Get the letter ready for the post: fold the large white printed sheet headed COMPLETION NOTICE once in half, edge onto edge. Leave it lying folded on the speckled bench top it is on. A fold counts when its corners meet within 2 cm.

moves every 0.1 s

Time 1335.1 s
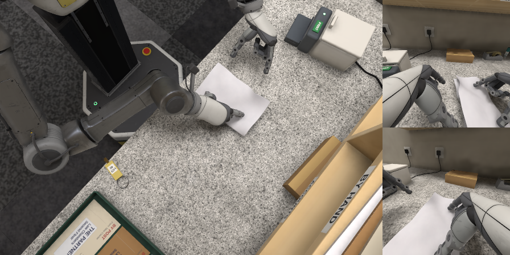C577 R518725325529585544581502441073t509490633i517612634m507547580r489543571e400692284 L536711354472580447410497544063t510503634i516394636m507453578r489456569e542655477

L498480500m500500502
Lr500500502
hold
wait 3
R498499499
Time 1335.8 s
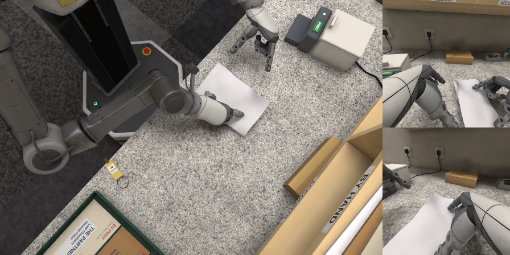C577 R518725325529585544581502441073t509490633i517612634m507547580r489543571e400691284 L536708354472581448410497544068t509507634i516392636m507453580r489457571e544651476

hold
hold
L499499500
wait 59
L494499486499503500500
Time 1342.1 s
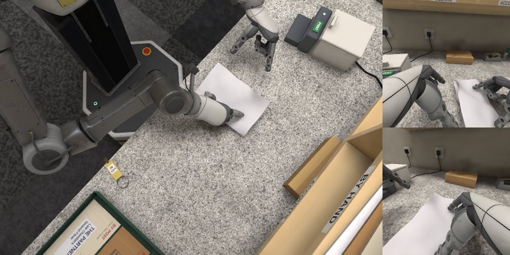C577 R518725325529585544581502441073t509490633i517612634m507547580r489543571e400691284 L536708354472581448410497544068t509507634i516392636m507453580r489457571e544651476

L490500473499507500500t500498500i500501500
L489501469498508501500t500497501i500503501m500500498r500500499
L490502473498507501500t500500499i500501500m500500499r500500501
L488504479499506501500t500501500m500500501r500500501e506507480
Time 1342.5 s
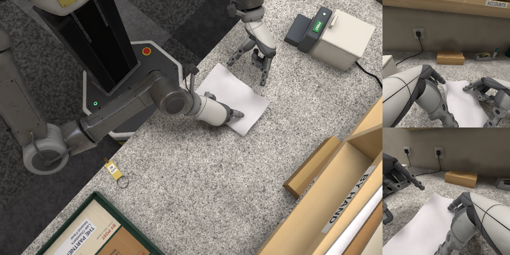C577 R518725325529585544581502441073t509490633i517612634m507547580r489543571e400691284 L532709342466579449415497553065t509505634i516394636m507453579r489457571e546656467

L488507484499504500500t500499500i500502500m500500499r500500499e503509482
L489513487m500500497r500500497
L490520489r500500497
L492521491m500500497r500500497
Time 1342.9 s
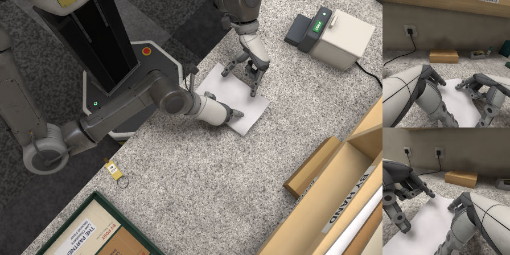C577 R518725325529585544581502441073t509490633i517612634m507547580r489543571e400692284 L528715336464579450417497556061t510504635i517401638m507453577r489456569e545662461

L494520494500500500500r500499498
L496518497r500499498
L497516498m500500499
L497514499
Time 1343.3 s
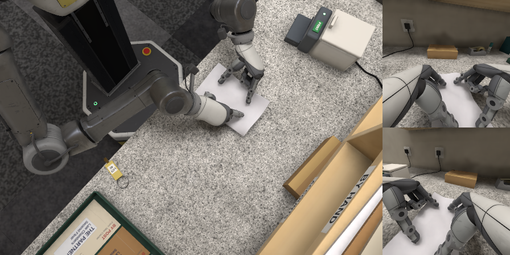C577 R518725325529585544581502441073t509490633i517612634m507547580r489543571e400692284 L526723334464579450417497556061t510504635i517401638m507453575r489455566e542669459

L498513500e497506497
L499511500
L499509499
L499509500
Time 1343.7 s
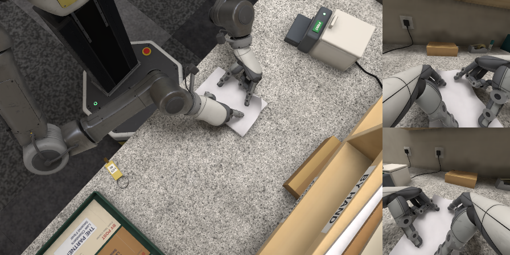C577 R518725325529585544581502441073t509490633i517612634m507547580r489543571e400692284 L526728334464579450417497556061t510504635i517401638m507453575r489455566e540671458

L499507500
L499504501
R498498500 L499503501
R496492496501503499500 Lt499501500i499494499m500500501r500500501
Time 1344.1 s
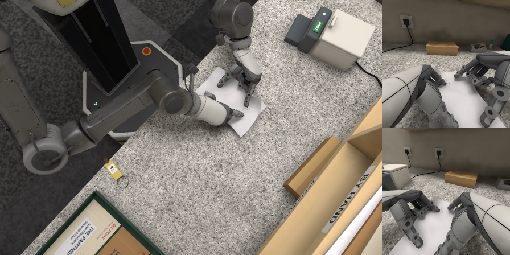C577 R518725325529585544581502441073t509490633i517612634m507547580r489543571e400692284 L526730334464579449417498556061t510504635i517400638m507453575r489455566e539672458

R494485492502506498500 Lt499504499i499491497m500500504r500501503
R491487488503506498500 Lt499505499i499489497m500500505r500501505
R488493485504504498500 Lt499505498i498490497m500500504
R485498480504502497500e477493490 L499502500t499504499i498491498m500500503
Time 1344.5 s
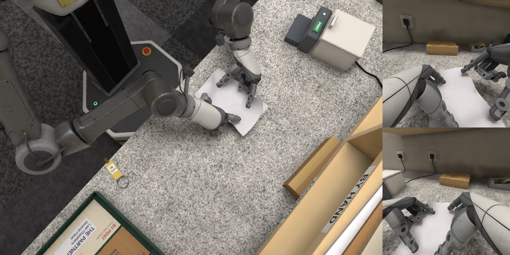C577 R515720320535582545577503436073t509490633i517612634m507547580r489543571e395692284 L526730334464578450417498556067t509506634i518394636m507453580r489457571e539673458

R483499476504501497500 Lt499505498i498492497
R484502479504500497500 Li498492497
R488506485504500497500
R492513490504500496500
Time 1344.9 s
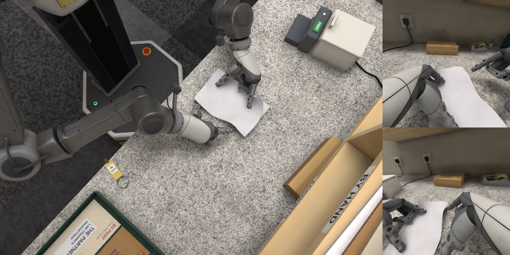C577 R509721312539578549576503435073t509490633i517612634m507547580r489543571e385689280 L526730334464579450417498556071t509509633i517390635m507453581r489456571e539672458

R494518494504500496500 Lt500503499
R496513496 Li498494497m500500499
hold
hold
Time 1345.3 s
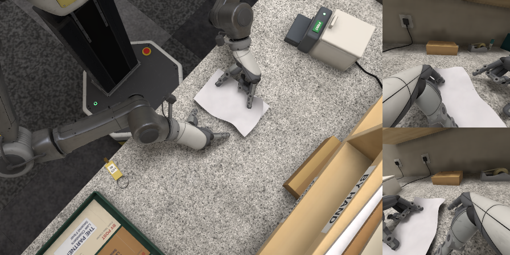C577 R508726310541575552576503436073t509490633i517612634m507547580r489543571e380690282 L526730334464579450417498556072t509510633i516390635m507453580r489456571e539673458

Li499493497
Lt500501499
Lt500500499
R500499501501500500500 Lt500499500i498492497
Lt500498501
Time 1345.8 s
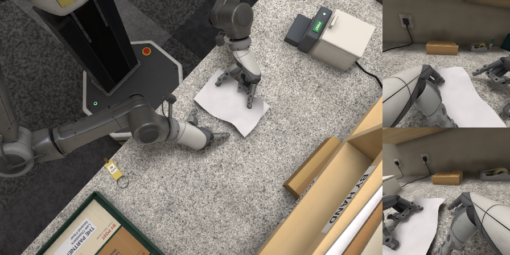C577 R508726310541574553576503436073t509490633i517612634m507547580r489543571e380690282 L526730334464579450417498556073t509510632i516388634m507453580r489456571e539673458

R500500501500500500500 Lt500497501
Lt501496501
Lt501496501i500499500
Li500501501
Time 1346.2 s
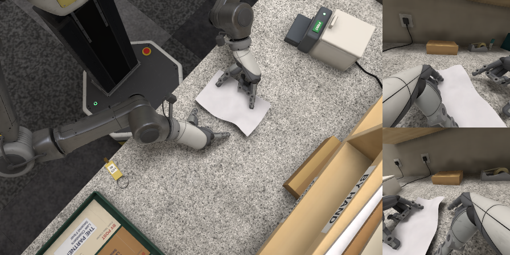C577 R508726310541574553576503436073t509490633i517612634m507547580r489543571e381690282 L526730334464579450417497556074t509508633i515383632m507453580r489456571e539672458

Li500503501
Li500504502
Li500503501
Li500502501
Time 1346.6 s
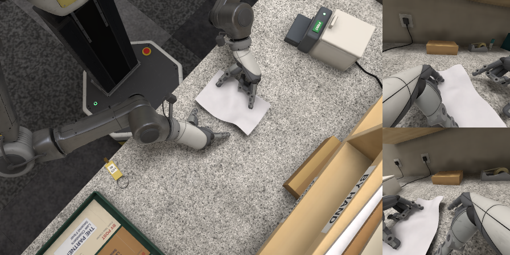C577 R508726310541574553576503436073t509490633i517612634m507547580r489543571e381690282 L526730334464579450417497556072t509508633i516386634m507453580r489456571e539672458

Li500503501
hold
Li500503501
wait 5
Li500501500
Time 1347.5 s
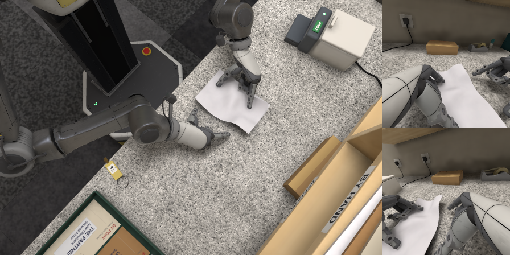C577 R508726310541574553576503436073t509490633i517612634m507547580r489543571e381690282 L526730334464579450417497556070t509508633i516389635m507453580r489456571e539672458

Li499500500
Li500499500
hold
hold
hold
Li499498499
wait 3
Li499497499
